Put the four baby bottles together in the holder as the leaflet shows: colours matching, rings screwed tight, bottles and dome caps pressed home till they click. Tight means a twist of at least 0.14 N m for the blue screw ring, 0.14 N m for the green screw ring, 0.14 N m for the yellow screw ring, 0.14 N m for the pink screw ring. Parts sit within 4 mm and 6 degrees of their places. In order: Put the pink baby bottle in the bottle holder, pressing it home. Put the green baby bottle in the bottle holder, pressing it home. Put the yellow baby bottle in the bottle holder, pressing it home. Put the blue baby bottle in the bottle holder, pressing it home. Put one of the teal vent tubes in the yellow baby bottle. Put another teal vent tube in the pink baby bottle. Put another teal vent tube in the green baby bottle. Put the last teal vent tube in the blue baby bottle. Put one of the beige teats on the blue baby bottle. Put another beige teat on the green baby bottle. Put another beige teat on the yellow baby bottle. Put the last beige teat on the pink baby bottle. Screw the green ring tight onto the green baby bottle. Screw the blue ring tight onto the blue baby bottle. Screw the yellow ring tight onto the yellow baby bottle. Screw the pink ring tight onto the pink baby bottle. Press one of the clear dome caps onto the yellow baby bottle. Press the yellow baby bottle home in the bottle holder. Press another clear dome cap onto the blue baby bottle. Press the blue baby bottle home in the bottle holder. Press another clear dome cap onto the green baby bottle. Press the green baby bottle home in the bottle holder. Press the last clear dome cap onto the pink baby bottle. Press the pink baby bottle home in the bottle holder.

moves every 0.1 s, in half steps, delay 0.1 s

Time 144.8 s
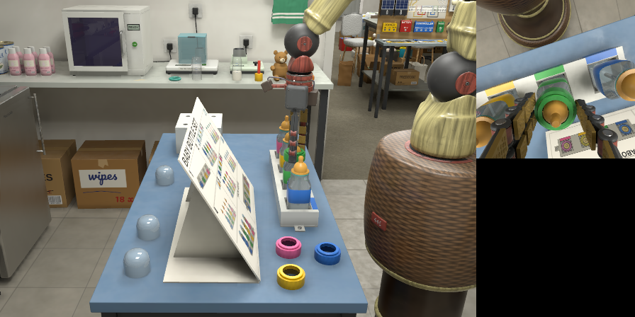C523 R538608526500600500474500403055e608461530

R502496501500514500500
R502498501500538500500
R502498501500566500500
R502500501500592500500
R502500501500608500500
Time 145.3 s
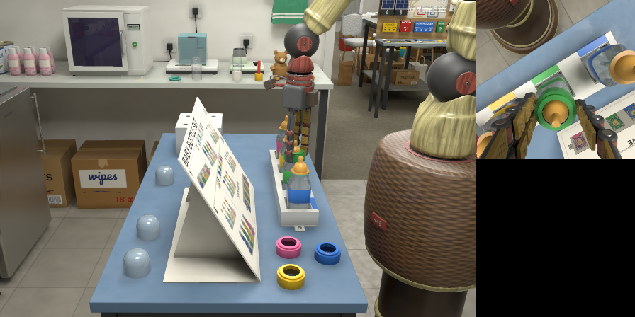C523 R538608526500600500445500416054e608461530

R502500501500612500500
R502502501500612500500
R502502501500614500500
R502502501500614500500
R502502501499614502500
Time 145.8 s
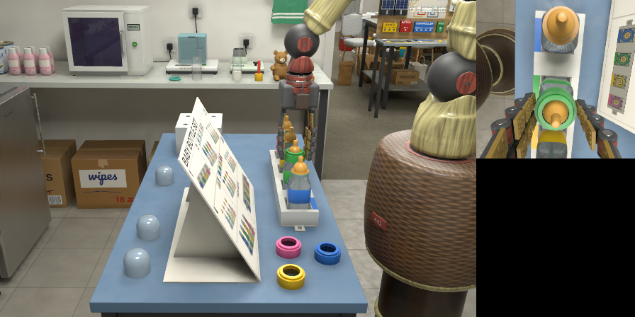C523 R538609526500600500400500499054e607461530

R502502501499612502500
R502500501497612501500
R502500501499614502500
R502500501499614502500
R502500501499614502500
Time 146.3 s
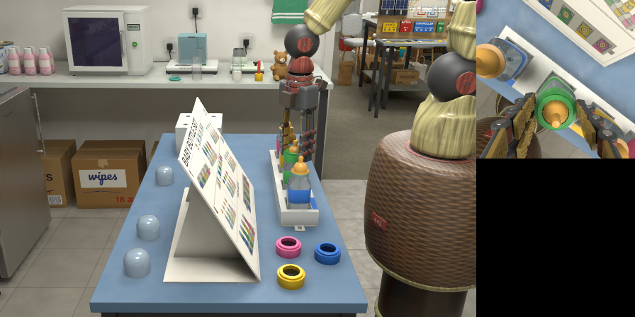C523 R539609526500600501443500582054e607461530

R502500501499614502500
R502500501499612502500
R502502501499612502500
R502502501499614502500
R502502501499614502500
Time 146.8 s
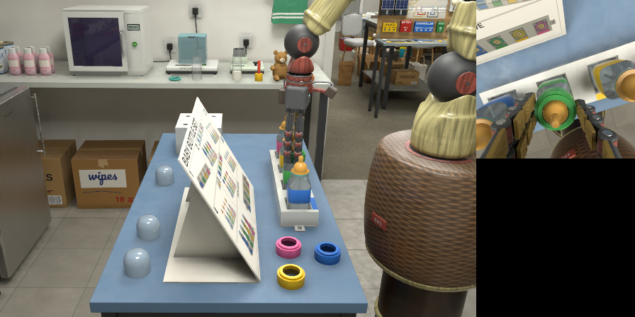C523 R539609526500600500536499593054e607461530

R502500501499614502500
R502500501499614502500
R502500501499596502500
R501500503499564502500
R502500501499534502500
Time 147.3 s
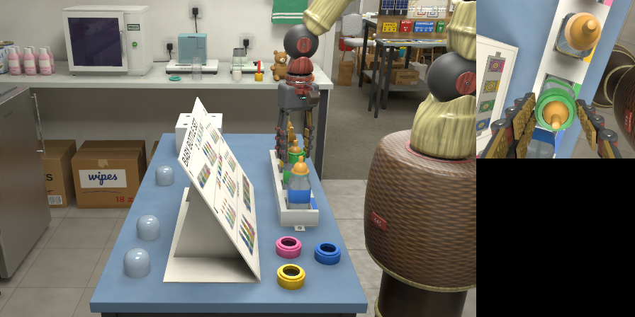C523 R539609526500600500595499531055e607461530

R502500501500516500500
hold
hold
R502500501500504500513
hold
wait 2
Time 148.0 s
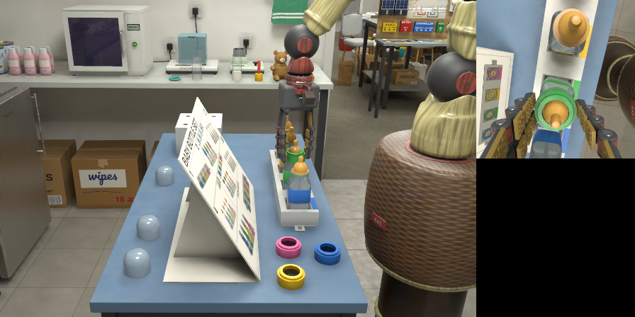C523 R539609526500600500597500522054e607461530

hold
hold
hold
hold
hold
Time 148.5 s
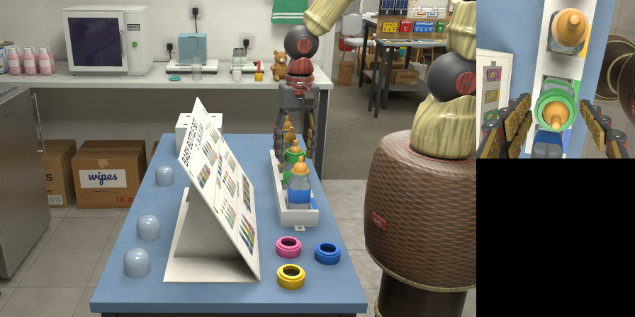C523 R539609526500600500598500521068e607461530

hold
R502478501
R502454501500498500510
R502424497499492502500
R504412488500484500500
R508420464500474500500
